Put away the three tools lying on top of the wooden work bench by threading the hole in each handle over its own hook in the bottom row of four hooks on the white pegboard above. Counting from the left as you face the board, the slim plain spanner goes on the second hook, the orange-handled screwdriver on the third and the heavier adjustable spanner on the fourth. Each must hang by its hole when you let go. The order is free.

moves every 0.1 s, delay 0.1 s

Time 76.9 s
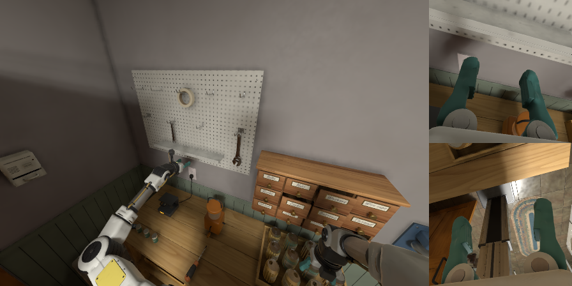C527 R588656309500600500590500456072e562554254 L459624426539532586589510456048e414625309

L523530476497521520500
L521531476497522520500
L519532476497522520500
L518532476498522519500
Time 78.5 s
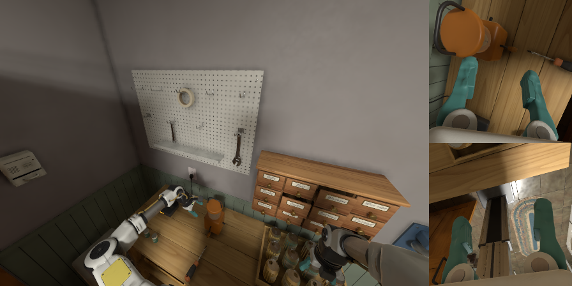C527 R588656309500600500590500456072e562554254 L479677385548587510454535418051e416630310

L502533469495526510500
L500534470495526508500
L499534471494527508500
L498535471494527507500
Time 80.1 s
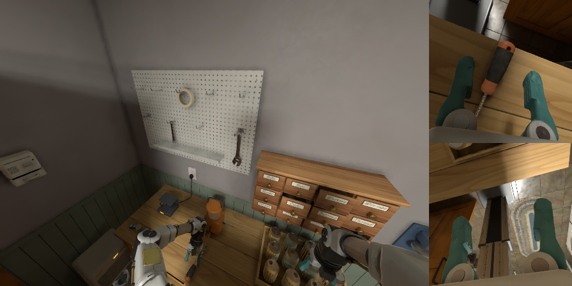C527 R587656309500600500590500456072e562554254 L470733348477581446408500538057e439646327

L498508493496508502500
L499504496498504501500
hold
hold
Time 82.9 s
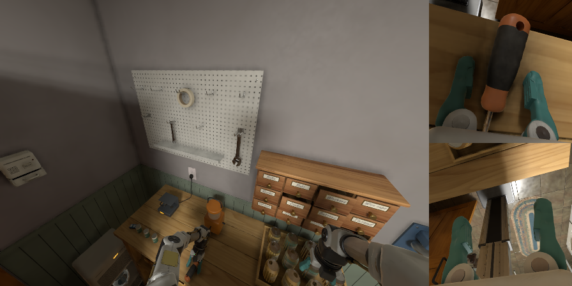C527 R587656309500600500590500456072e562554254 L470752351472579445411500545057e456658328

L500499499500500500460
L500499499500500500469
hold
hold
hold
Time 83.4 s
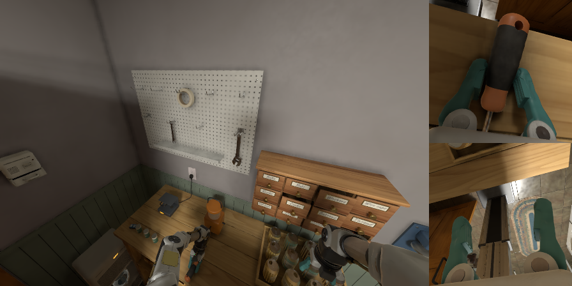C527 R587656309500600500590500456072e561554254 L469752351472579445411500546030e456658328

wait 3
L500493499
L500486499
L500476499
L501467499500498499500
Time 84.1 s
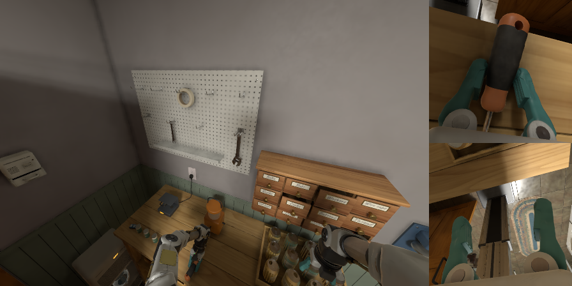C527 R587656309500600500590500456072e561554253 L470747351472579446411499546030e452654328

L502460500503494499500
L504457502506489499500
L507461504509483499500
L509467506511478499500
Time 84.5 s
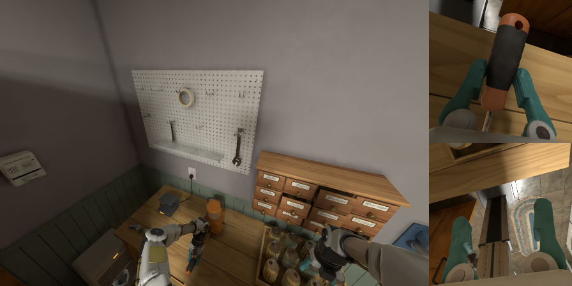C527 R587656309500600500590500456072e562554254 L471731352480584450405498533030e439644328

L511470508511475498500
L512469510511473497500
L512465511511473497500
L512462511511474497500
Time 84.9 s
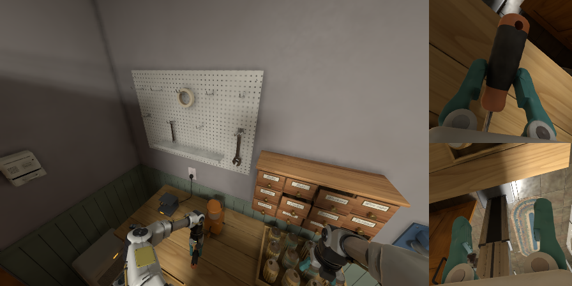C527 R587656309500600500590500456072e562554254 L475721356497591458400498501030e431639325

L513457513511474496500
L514454515510474495500
L514450518510474495500
L515446520510474494500e488487489
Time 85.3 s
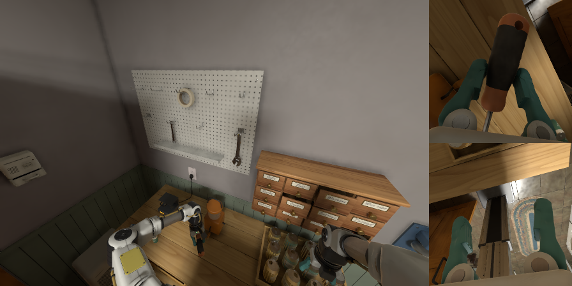C527 R588656309500600500590500456072e562554254 L481700363517596478409507460030e421630318

L516445522510474492500e490488490
L516444523510474491500e492487492
L515446524509475490500
L513448524509475489500
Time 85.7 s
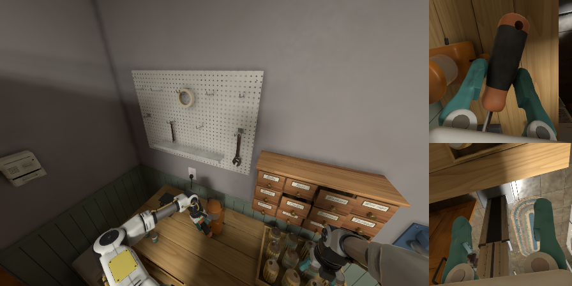C527 R588656309500600500590500456072e562554254 L488678373532595500430524432030e418624315

L511451524508475489500
L510453523508475488500
L508454523507475487500
L506456522506476486500
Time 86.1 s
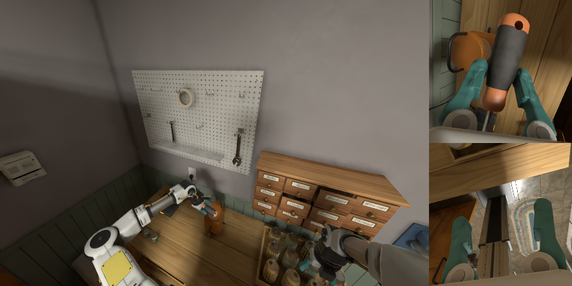C527 R588656309500600500590500456072e562554254 L491659383543587523463541416030e416619313

L505456521506477485500e497497496
L503457519506477484500
L502458518506477483500
L501458517506478483500
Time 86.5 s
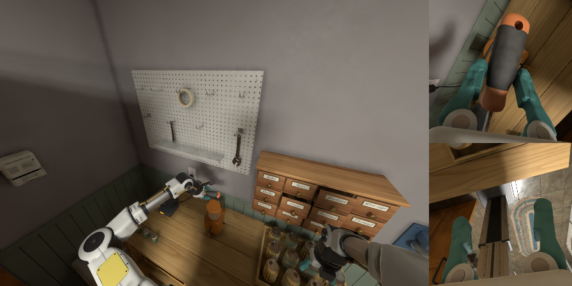C527 R588656309500600500590500456072e562554254 L493644391550576542497550413030e415618312

L501458517505478482500
L501459516505479481500
L500459515505480480500
L499458515505481479500e500499500
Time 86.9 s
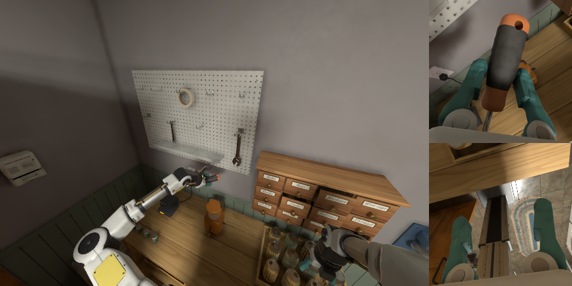C527 R588656309500600500590500456072e562554254 L493625399551557564541550424030e414615310

L498458516505481478500e502501503
L497459517505482478500e503502505
L496460517506483478500e504504507
L494459518506483477500
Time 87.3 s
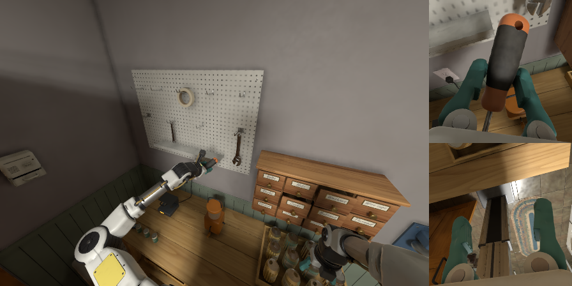C527 R588656309500600500590500456072e562554254 L492608407547537580572536441030e416615312

L493461519506483477500
L491462520507483477500
L490460521508484477500
L489460521509485478500
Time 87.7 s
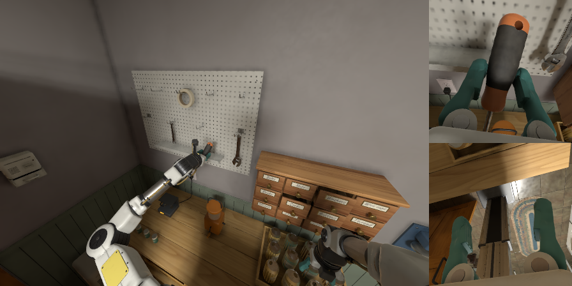C527 R588657309500600500590500456072e562554254 L488593416536515592592513462030e420618317

L488461520510486478500
L488463518510487480500
L490468514509489483500
L492473511508491486500
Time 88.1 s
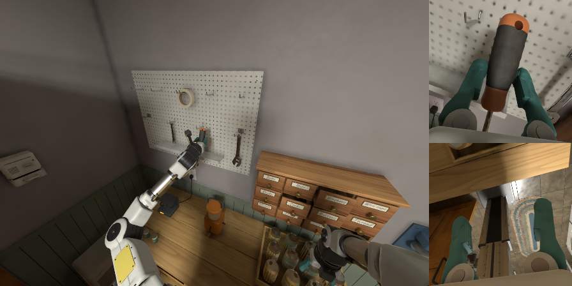C527 R588657309500600500590500456072e562554254 L484579423522497597597492478030e425621323

L495481507507494489500
L497487504505496493500
L499493501
L500497499501499499500
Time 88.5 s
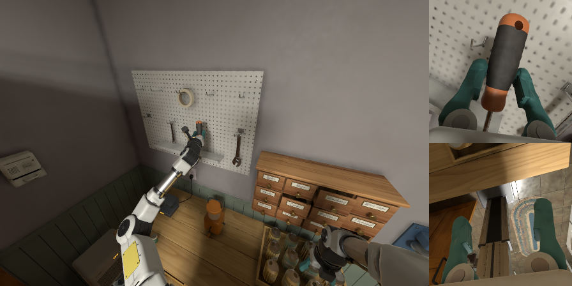C527 R587657309500600500590500456072e562554254 L481572427513487598597480484030e431623328

hold
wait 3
L500498497
hold
L501498497
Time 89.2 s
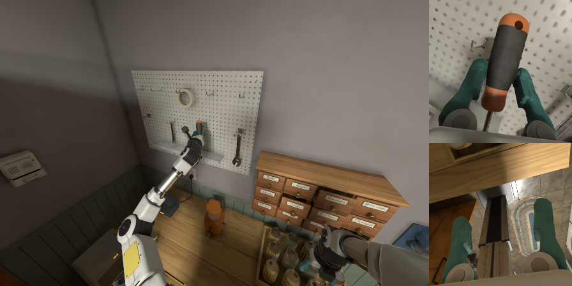C527 R587657309500600500590500456072e562554254 L481572427513486598597480484030e431624328

hold
hold
hold
L499498499498501501500
L498497499496503501500
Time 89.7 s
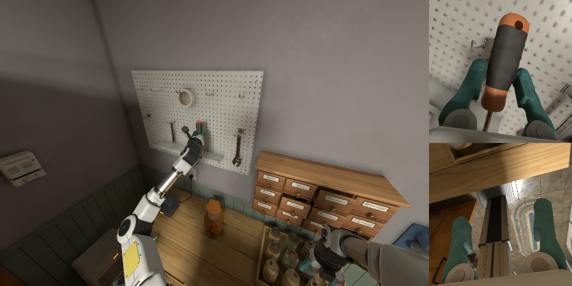C527 R587657309500600500590500456072e562554254 L481572427513486598597480484030e431624328

L496496500493505502500
L495495501490506503500
L494495503488507504500e498478497
L494495504486508504500
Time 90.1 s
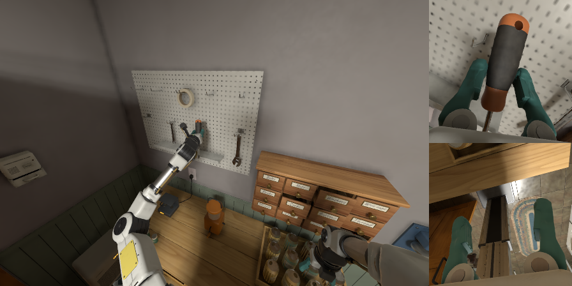C527 R587657309500600500590500456072e562555254 L480571428520498598596481480030e429615326

L495496505485509504500
L495496506485510504500
L496498509486510504500
L498499511487509504500
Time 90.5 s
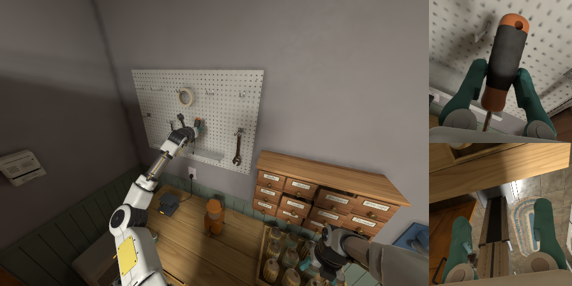C527 R588655309500600500590500456072e562554253 L477569432532520593594482471030e433605328

L499501511488507503500e523479509
L500501509490506502500e522479507
L500500507493504502500e520483505
L500499504496503502500
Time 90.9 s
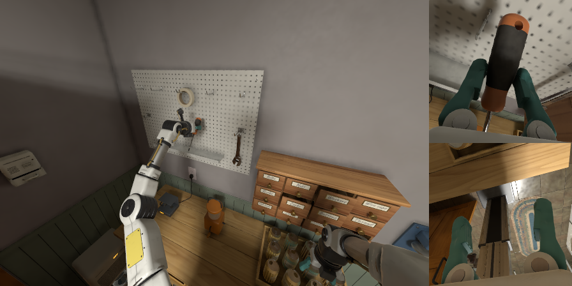C527 R587656309500600500590500456072e562554253 L476571436540535585592480465030e440599330

L500499501498501501500
hold
hold
L497501499499500501500
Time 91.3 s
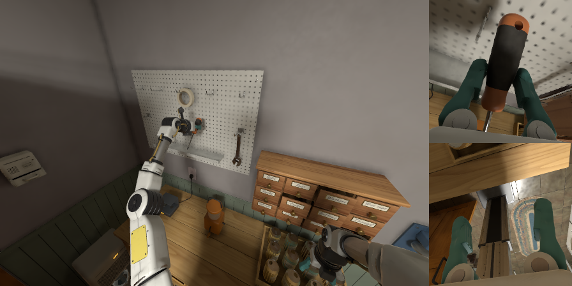C527 R587656309500600500590500456072e561554253 L476571438541539582591480464030e444596332

L494502500498500501500
L491503501497500501500
L488504503497500501500
L488506504497500502500
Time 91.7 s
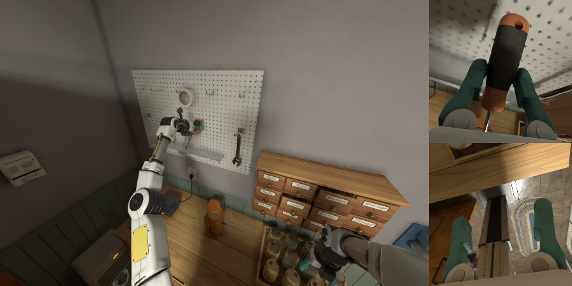C527 R587656309500600500590500456072e562554253 L474572439541541581591480464030e446595332

L489507504497499502500
L494507503
L499506502
L501506501
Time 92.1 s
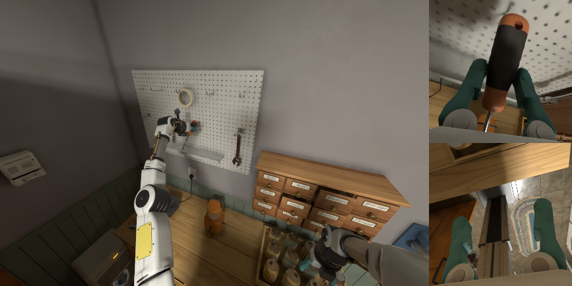C527 R587656309500600500590500456072e562554253 L469576442540545580592481465030e451593333

L502505500
L502504500
L502503500
L502503499
